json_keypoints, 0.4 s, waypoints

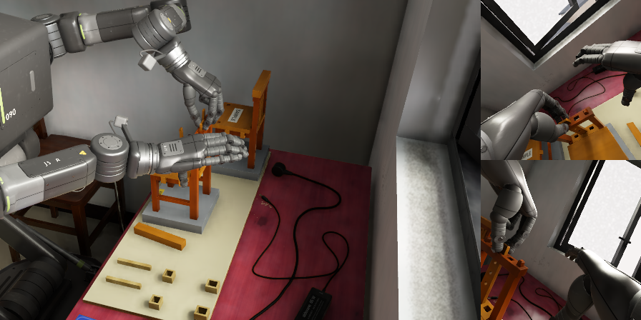R 595 -79 245, 49 48 -73, 72 24 65, 96, tips 15 -29 113, 21 122 113, 4 123 114, -13 123 111, -28 118 91. L 533 36 275, 4 -1 -100, -100 -7 -4, 2, tips 14 -38 125, 24 -55 126, 6 -55 125, -10 -43 56, -22 -42 51. Base. Camera 830 -885 841, -18 80 -57, 97 25 5
{"right": {"points": [536.2, -137.2, 332.5, 552.7, -93.0, 207.8, 636.6, -65.0, 282.8], "thumb": [15.2, -29.1, 113.2], "index": [20.9, 121.9, 113.5], "middle": [3.7, 122.8, 114.3], "ring": [-13.0, 123.5, 111.1], "little": [-28.5, 118.1, 91.3]}, "left": {"points": [528.1, 37.3, 394.7, 521.6, 35.6, 274.4, 543.9, 37.2, 275.2], "thumb": [14.5, -37.6, 125.1], "index": [23.8, -54.7, 125.8], "middle": [6.0, -55.4, 125.2], "ring": [-10.2, -42.8, 55.9], "little": [-21.9, -41.7, 50.7]}, "base": [0.0, 0.0, 0.000]}

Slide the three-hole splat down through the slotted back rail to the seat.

{"right": {"points": [535.6, -137.1, 333.0, 552.2, -93.0, 208.4, 636.1, -64.9, 283.5], "thumb": [15.0, -29.3, 112.6], "index": [20.8, 121.7, 113.5], "middle": [3.7, 122.7, 114.3], "ring": [-13.0, 123.6, 111.1], "little": [-28.5, 119.2, 90.3]}, "left": {"points": [527.7, 37.4, 394.0, 516.8, 35.5, 273.5, 547.6, 37.6, 274.7], "thumb": [14.4, -31.5, 124.5], "index": [23.8, -61.1, 125.2], "middle": [6.0, -62.6, 125.0], "ring": [-10.3, -42.9, 57.4], "little": [-21.6, -41.2, 52.2]}}
